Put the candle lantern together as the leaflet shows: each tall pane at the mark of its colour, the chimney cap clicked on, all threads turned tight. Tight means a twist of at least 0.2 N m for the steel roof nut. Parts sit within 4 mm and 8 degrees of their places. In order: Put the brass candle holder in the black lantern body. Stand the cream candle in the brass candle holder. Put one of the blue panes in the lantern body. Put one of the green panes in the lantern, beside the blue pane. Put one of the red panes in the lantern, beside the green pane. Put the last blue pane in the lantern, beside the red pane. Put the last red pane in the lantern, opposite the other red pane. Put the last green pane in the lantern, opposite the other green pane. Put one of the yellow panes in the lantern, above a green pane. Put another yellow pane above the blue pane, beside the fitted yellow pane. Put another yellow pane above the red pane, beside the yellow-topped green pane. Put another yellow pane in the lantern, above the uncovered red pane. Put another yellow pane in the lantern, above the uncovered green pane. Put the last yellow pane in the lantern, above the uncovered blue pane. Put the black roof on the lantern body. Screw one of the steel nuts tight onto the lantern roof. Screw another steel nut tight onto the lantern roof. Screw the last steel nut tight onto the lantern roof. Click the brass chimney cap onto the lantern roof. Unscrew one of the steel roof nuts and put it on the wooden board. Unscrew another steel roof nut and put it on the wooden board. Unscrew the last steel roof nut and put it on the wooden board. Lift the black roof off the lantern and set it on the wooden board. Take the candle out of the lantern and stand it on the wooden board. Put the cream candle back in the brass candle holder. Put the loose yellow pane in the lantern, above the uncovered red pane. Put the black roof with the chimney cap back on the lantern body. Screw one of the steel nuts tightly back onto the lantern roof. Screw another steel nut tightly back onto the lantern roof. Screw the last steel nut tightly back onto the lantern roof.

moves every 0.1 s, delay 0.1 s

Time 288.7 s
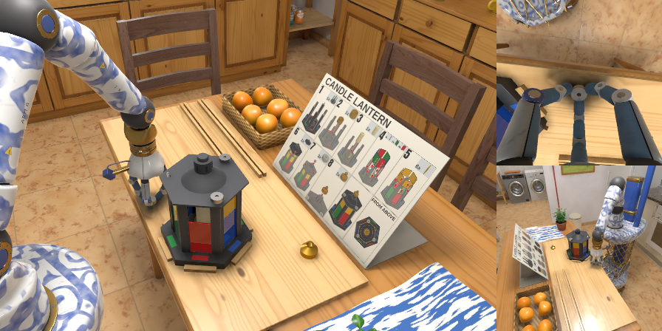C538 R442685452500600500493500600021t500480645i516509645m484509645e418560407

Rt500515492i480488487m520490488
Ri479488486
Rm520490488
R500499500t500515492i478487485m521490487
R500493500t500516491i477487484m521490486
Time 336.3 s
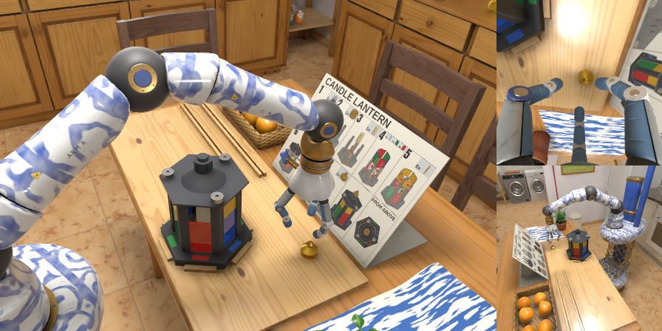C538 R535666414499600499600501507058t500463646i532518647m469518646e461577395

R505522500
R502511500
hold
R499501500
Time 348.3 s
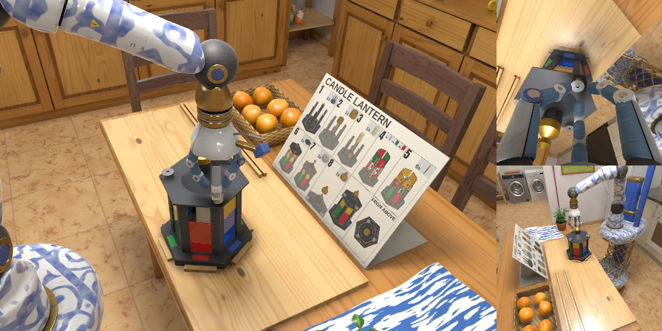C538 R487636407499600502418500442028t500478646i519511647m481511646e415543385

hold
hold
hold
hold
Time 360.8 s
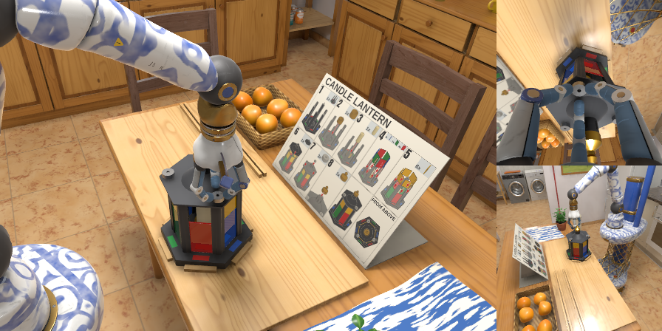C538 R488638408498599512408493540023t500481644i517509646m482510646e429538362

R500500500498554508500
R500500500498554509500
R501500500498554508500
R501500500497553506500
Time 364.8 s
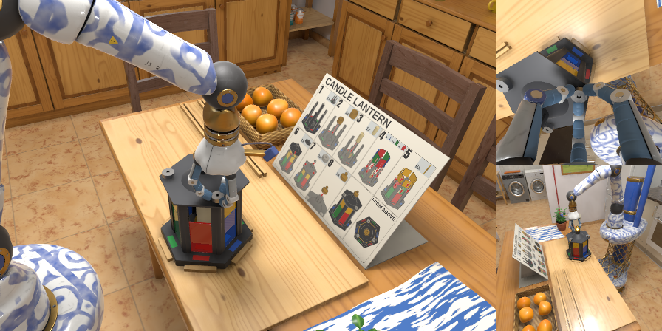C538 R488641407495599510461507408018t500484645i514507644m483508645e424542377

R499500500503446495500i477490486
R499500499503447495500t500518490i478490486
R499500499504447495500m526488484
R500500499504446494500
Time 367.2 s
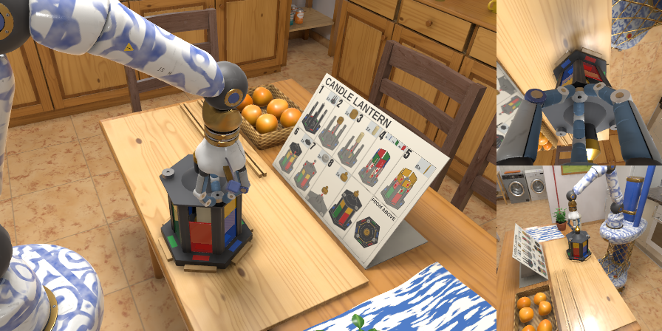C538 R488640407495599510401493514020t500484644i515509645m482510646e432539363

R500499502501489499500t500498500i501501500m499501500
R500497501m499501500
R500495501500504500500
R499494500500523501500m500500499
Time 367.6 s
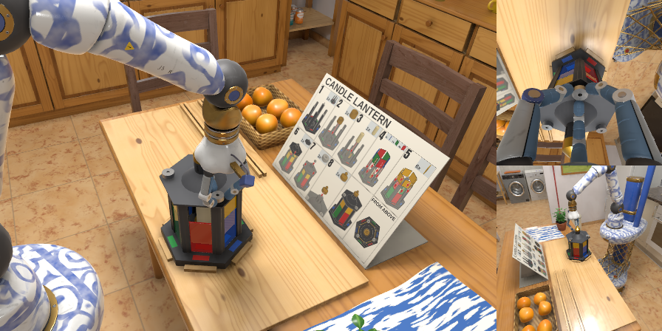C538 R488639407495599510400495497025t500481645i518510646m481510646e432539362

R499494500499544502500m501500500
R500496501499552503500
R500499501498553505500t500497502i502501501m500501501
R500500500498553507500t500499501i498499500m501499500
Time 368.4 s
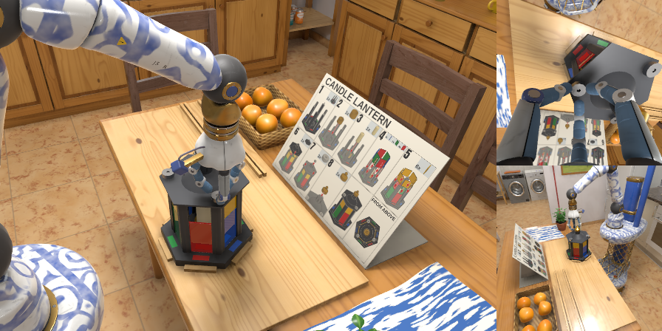C538 R488638408495599511487488598027t500478647i518510646m482511647e429539364

R500500499497553506500
R500499499497553506500
R500499500497553506500
R500500500497553505500
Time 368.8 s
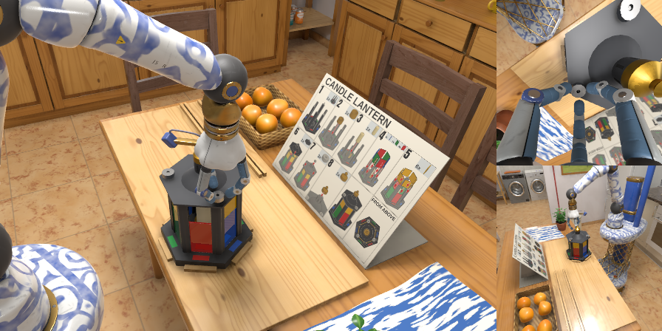C538 R488637407495599511564495577027t500478647i519511647m482511647e428539365

R500500500497553505500
R500500500498553505500
R500500500498553506500
R500500500497553506500
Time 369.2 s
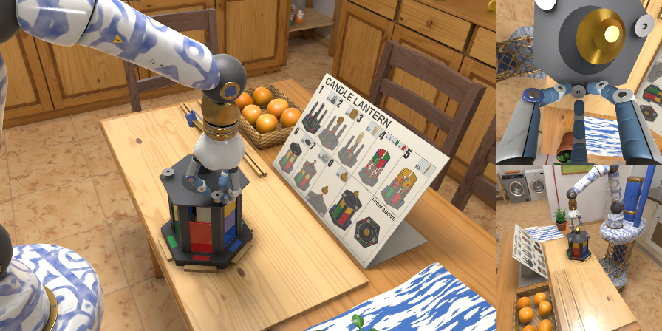C538 R488638407495599511600504506027t500478647i519511647m482511647e427539367

R500500500497553506500
R500500500497553505500
R500500499497553505500
R500500500497553506500
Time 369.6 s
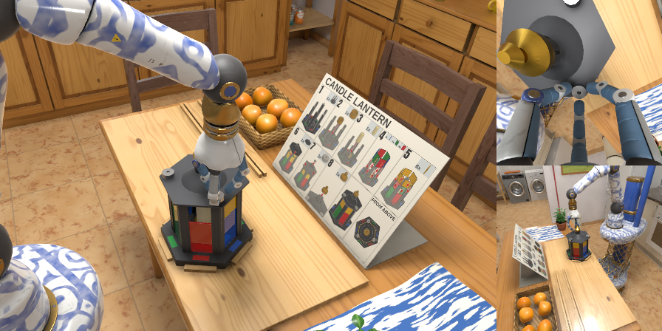C538 R488638407495599511572511432027t500478647i519511647m482511647e426539369

R500499500497553506500
R500499500497553505500
R500500500497553505500e495501508
R500500499497553505500
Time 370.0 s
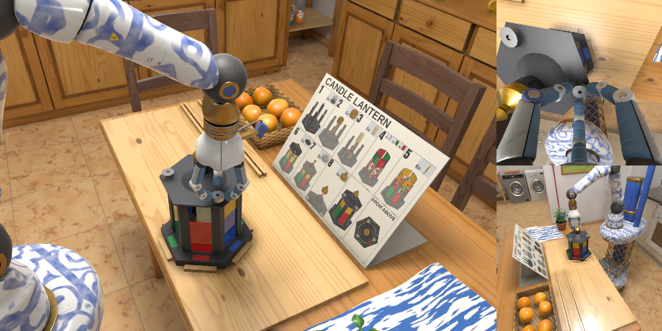C538 R488637407495599511498511401027t500478647i519511647m482511647e425540371

R500500500497553505500
R500500500497553505500
R500500500498549505500
R500499500499530503500
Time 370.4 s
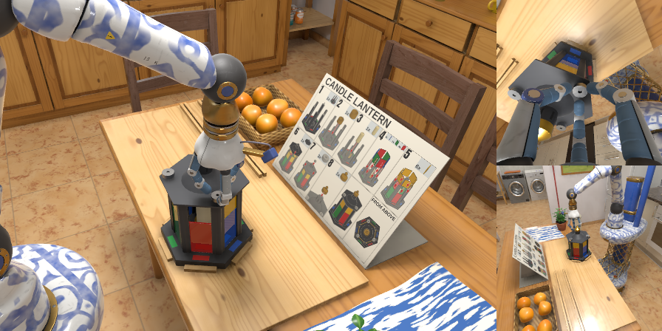C538 R488638408495599511427504432027t500478647i519511647m482511647e423540375

R500499500499510501500
hold
R500500500500500500500
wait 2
R500504500
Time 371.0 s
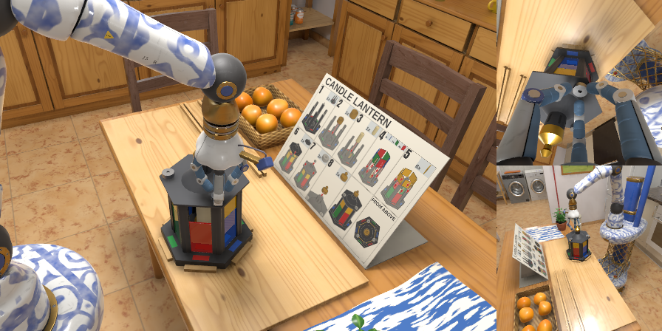C538 R488637407495599511415502447027t500478647i519511647m482511647e422540376

R500508500t500504500i498499500m503498500
R500507500t500504498i496498498m505497498
R500504500t500512495i486492493m515492493
Rt500518490i477487486m523487485
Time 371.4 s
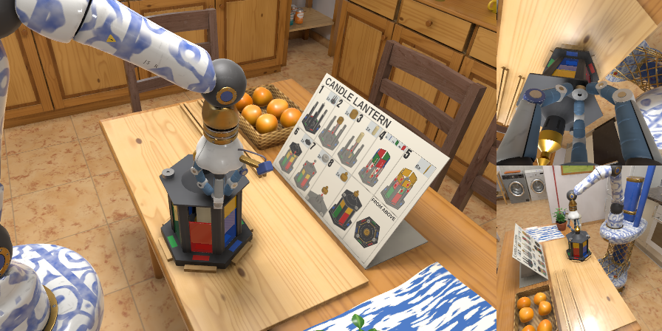C538 R488640407495599511416502447024t500481647i518510646m483510647e423541377

R501501500500496500500t500515493i479488488m521488487
R501501500501477498500t500510495i485491492m516490491
R501500500502457495500t500511495i484490491m517490490
R500500500503448495500t500513494i483488490m520489489
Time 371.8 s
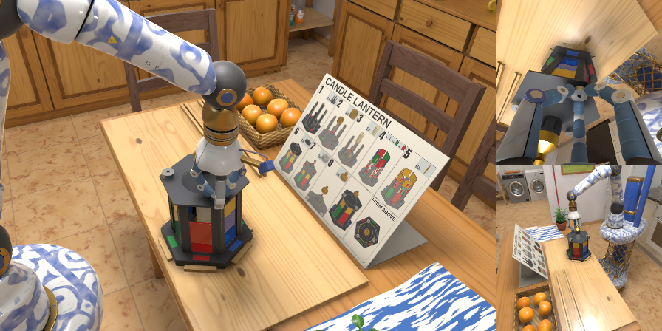C538 R488640407495599511425503434019t500483645i515510645m484509646e424541376

R500501500503446495500t500516492i481487488m523489486
R500501500503446494500t500517491i480487487m524489486
R500500500503446494500i481487488m523489486
R500500501503446495500m522490487
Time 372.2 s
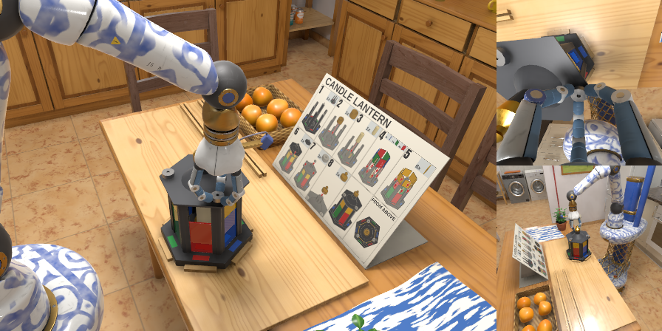C538 R488640407495599511496510401019t500483646i514509645m484508645e425540373

R501500500503446495500
R500500500504447494500
R500500500504447494500t500516491i482488488m520489488
R501500500503446495500
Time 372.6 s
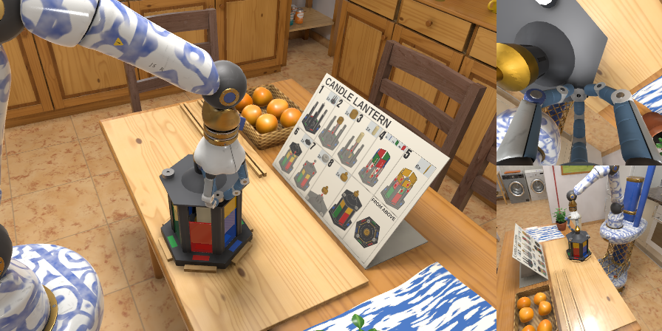C538 R488640407495599511571511430019t500483646i515509645m485509645e427540370

R501500501503446495500
R500500501503447494500t500518491i480487487m519488489
R500500501503447494500t500520490i478486485m521487487
R500500500503446495500t500520489i477485484m522486486
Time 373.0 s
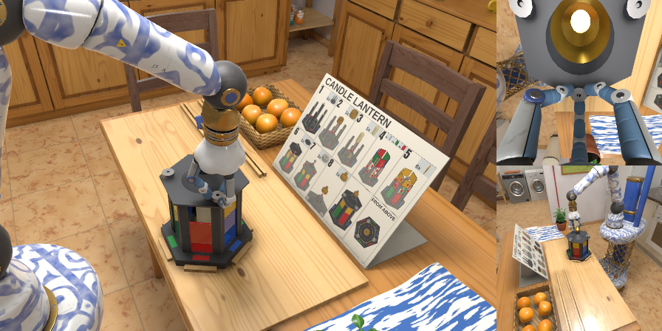C538 R488640407495599511600504505019t500482645i515509645m486509644e428539368

R500500500503446495500m521486486
R500500500504446494500i478485485
R500500500504446494500
R500500500503447495500t500519490i478484484m521485486
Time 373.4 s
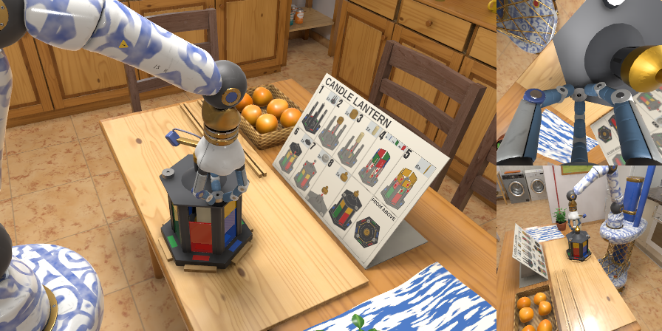C538 R488640407495599511564495577018t500483645i515509645m486509645e429539365

R500500501503447495500
R500500501503446494500i477483483m521484486
R500500500504446494500
R500500500504447495500
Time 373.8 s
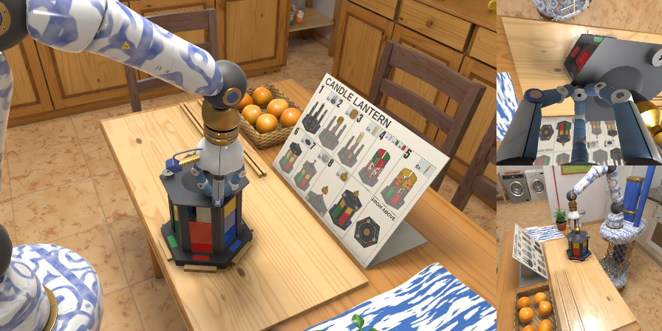C538 R488640407495599510487489598018t500483645i515509645m486509645e431539364

R501500500503447494500
R501500501503446494500t500518491i479484485m521484486e501500500
R500500501503446494500t500513494i483487489m516488490
R501501500504447495500t500505498i494496497m506496497
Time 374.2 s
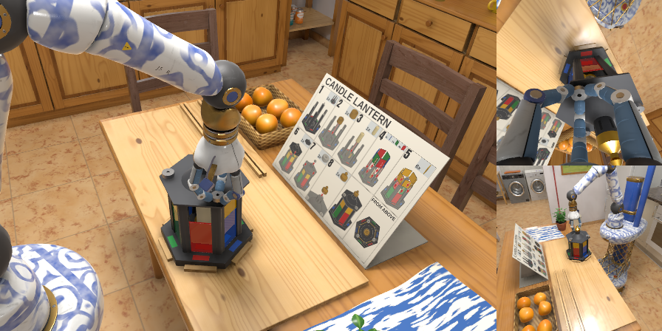C538 R488640407495599511418490556018t500483645i515509645m486509646e431539362

R501500500503450495500t500499500i500501500m499500500
R501500501502469497500i501500500m499501500
R500500501501490499500t500498500i502500500m499501499
R500498500
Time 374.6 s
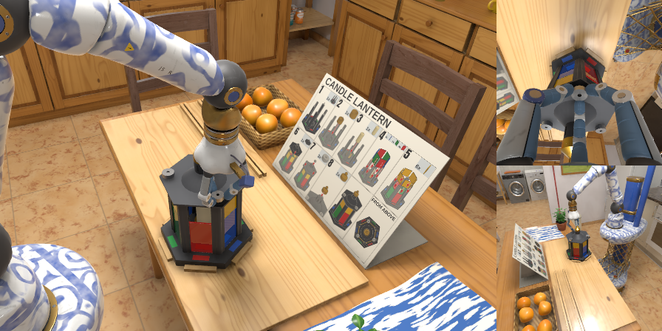C538 R488640407495599511400495492022t500482645i516512646m484510647e432539361

R500495500500504500500
R500493500500523500500
R500493501499543501500t500501500i500499499
R499496500498552504500m499500500
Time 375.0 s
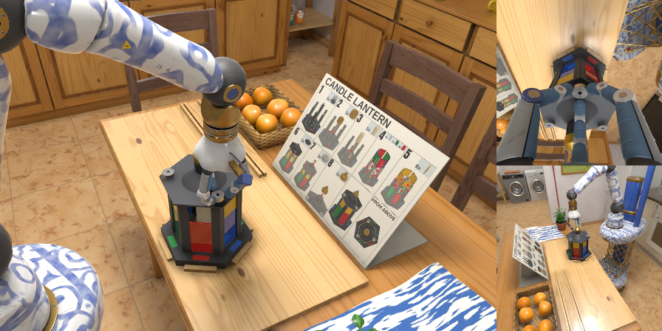C538 R488638407496599512400496506024t500480645i518511646m483511646e431539361

R500499500498553506500t500497502i501500501m498500501
R500500500498553508500t500497501
R500500500498553509500
R501500500498553508500
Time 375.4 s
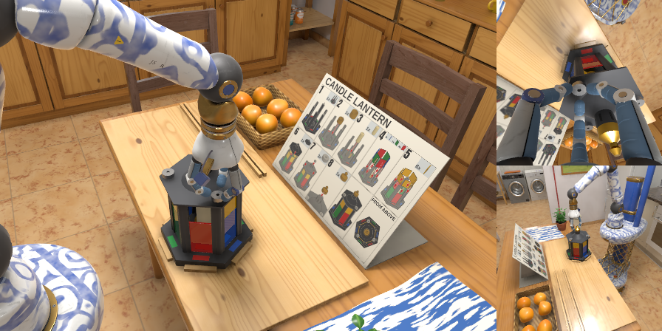C538 R488637407497599511436489576026t500479646i518511646m482511646e429538362

R500500500497553507500
R500500500497553506500
R500500500497553506500
R500500500497553506500
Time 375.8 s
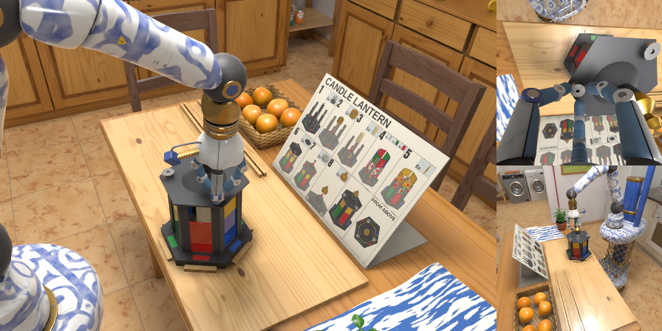C538 R488637408495599511513490599027t500478646i519511647m482511647e429539364

R500500500497553506500
R500500500497553505500
R500500499497553505500
R500500499498553506500
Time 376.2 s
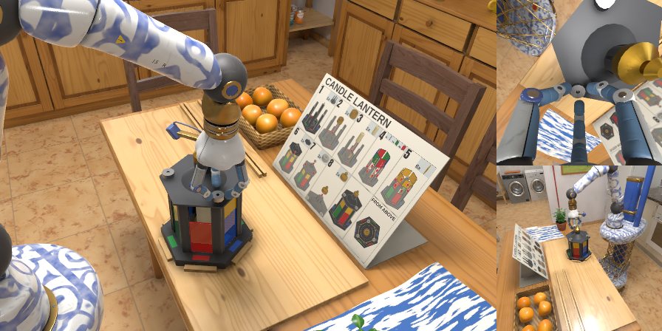C538 R488637408495599511581498558027t500478646i519511647m482511647e428539365

R500500500498553506500
R500499500497553506500
R500499500497553506500
R500500500497553505500
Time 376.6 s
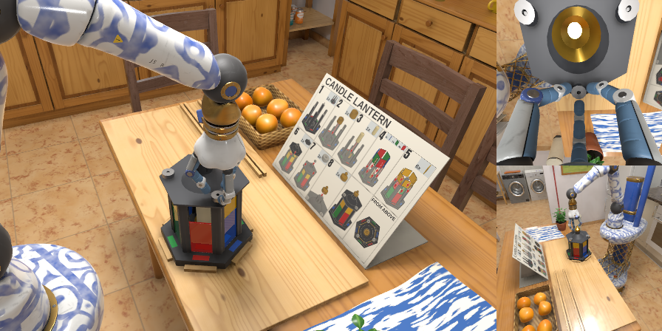C538 R488637407495599511598508481027t500478646i519511647m482511647e427539367

R500500500497553505500
R500500500497553506500
R500500500497553506500
R500500500497553506500
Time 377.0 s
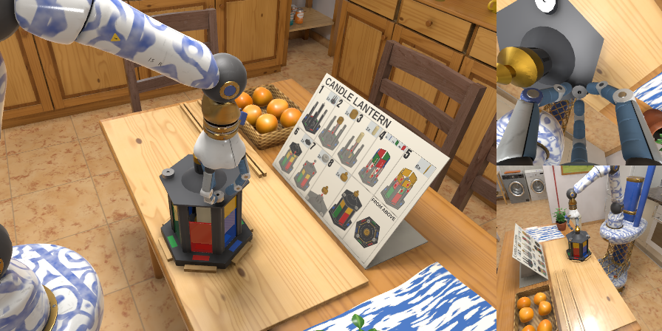C538 R488637407495599511552512416027t500478646i519511647m482511647e426539369

R500500500497553505500
R500500500497553505500
R500499500497553506500
R500499500497553506500
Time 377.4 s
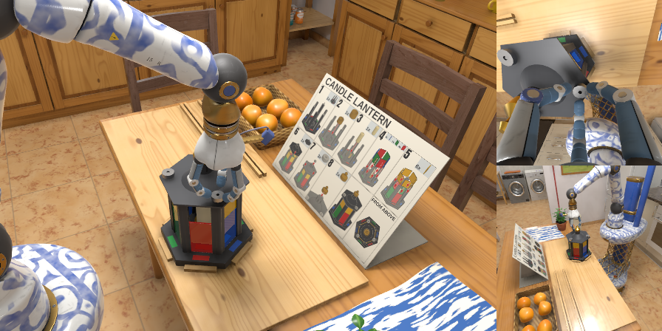C538 R488637408495599511473509404027t500478646i519511647m482511647e425539371

R500500500497549505500
R500500500498530503500
hold
R500500500500501500500
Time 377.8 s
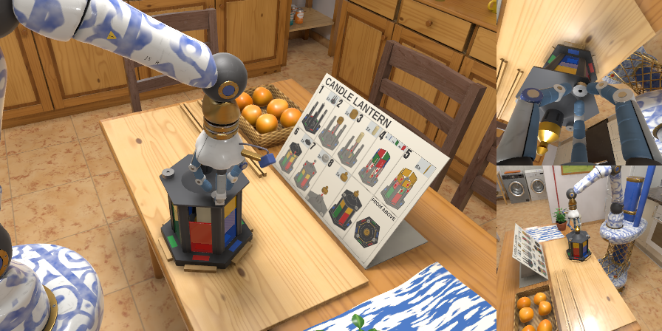C538 R488637408494599511419502441027t500478646i519511647m482511647e424540374

hold
hold
R500504499
R500508499t500502500i498498500m502499500
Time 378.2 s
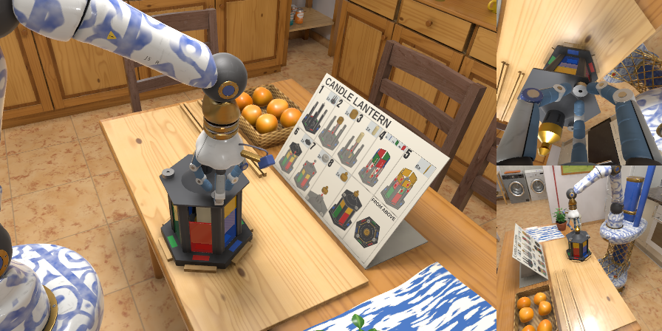C538 R488637408495599511419502442027t500478646i519511647m482511647e424540374

R500507500t500502499i496498498m504498498
R500504500t500511495i485491492m515491492
Rt500520490i474485483m526485483
R501500500500497499500t500525485i467481474m533481474
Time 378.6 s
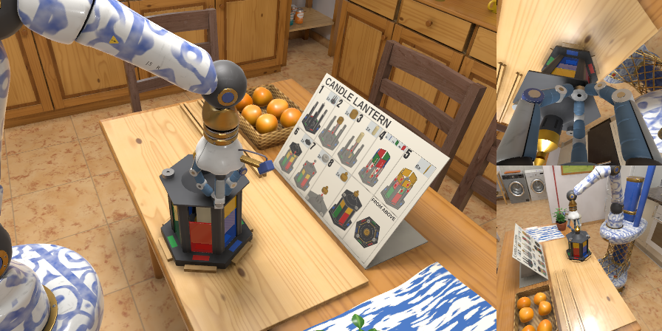C538 R488640407494599511419502442020t500482645i516509645m484509645e425541375

R501500500501478497500t500524486i468482475
R501500500503457495500t500523487i470482477m532483476
R501499500503447495500t500522487m532487477
R500499499503446495500t500520488i473480478m533490478
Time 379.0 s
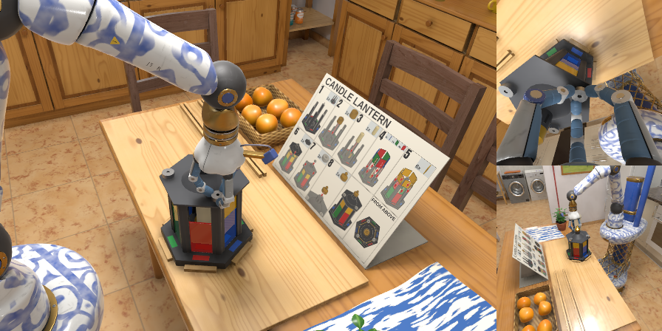C538 R488640407495599511451507413018t500484644i513511645m483503645e425540373

R500499500503446494500t500519489i475480480m533493480
R500499499503446494500
R500499499503446495500i476480480m533494480
R501500500504446495500t500519489i475481481m532494481
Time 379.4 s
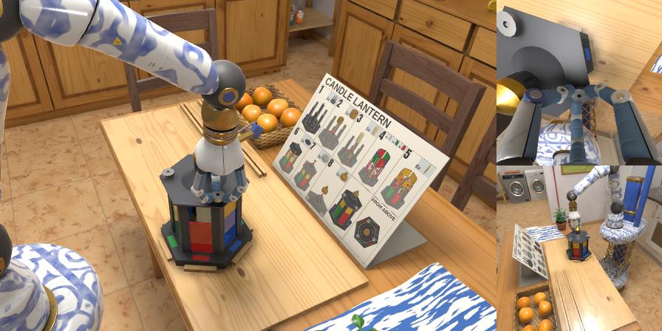C538 R488640407495599510532512406018t500483644i514509645m484504644e427540370

R501500500504446494500i475482481m531495482
R501499500504446494500
R502500501503446494500m529494483
R502500501503446494500t500518490i472484480m527493484
